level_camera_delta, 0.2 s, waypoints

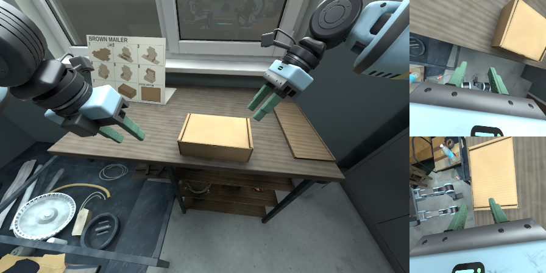R 137 211 310, -51 85 -12, 3 16 99, 50. L -179 227 228, 23 94 25, 97 -22 -7, 50. Base. Head 0 45. Camera 1148, 0 71 71, 100 0 0

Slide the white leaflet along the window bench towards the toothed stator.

R500500500 L500500500 B507492553
